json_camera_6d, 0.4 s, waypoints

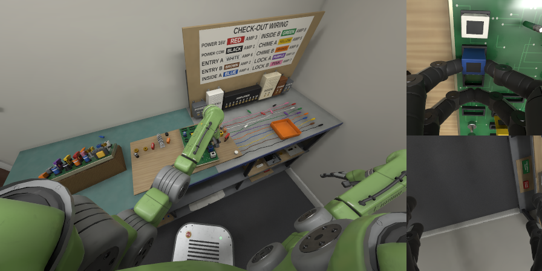R 565 236 563, 0 62 79, -12 -78 61, 126, tips 18 -74 147, 18 74 147, -18 74 147, -18 -74 147. L 36 51 780, -2 54 84, -95 24 -18, 19, tips 18 16 146, 18 -19 146, -18 -4 142, -18 5 141. Base. Camera 715, 0 -62 -79
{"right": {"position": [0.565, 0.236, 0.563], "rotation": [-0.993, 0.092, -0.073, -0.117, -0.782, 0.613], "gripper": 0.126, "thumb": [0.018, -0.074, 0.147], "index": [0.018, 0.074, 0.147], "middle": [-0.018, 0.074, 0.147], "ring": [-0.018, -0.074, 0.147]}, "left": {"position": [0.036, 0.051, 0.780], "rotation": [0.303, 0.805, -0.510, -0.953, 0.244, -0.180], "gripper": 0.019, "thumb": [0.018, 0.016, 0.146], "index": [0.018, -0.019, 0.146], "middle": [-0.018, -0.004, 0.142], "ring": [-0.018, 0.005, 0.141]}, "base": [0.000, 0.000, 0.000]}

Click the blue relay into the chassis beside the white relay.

{"right": {"position": [0.565, 0.235, 0.563], "rotation": [-0.993, 0.092, -0.073, -0.118, -0.782, 0.613], "gripper": 0.126, "thumb": [0.018, -0.074, 0.147], "index": [0.018, 0.074, 0.147], "middle": [-0.018, 0.074, 0.147], "ring": [-0.018, -0.074, 0.147]}, "left": {"position": [0.036, 0.062, 0.793], "rotation": [0.304, 0.803, -0.512, -0.952, 0.243, -0.183], "gripper": 0.004, "thumb": [0.018, -0.012, 0.131], "index": [0.018, 0.021, 0.123], "middle": [-0.018, 0.020, 0.126], "ring": [-0.018, -0.019, 0.126]}, "base": [0.000, 0.000, 0.000]}
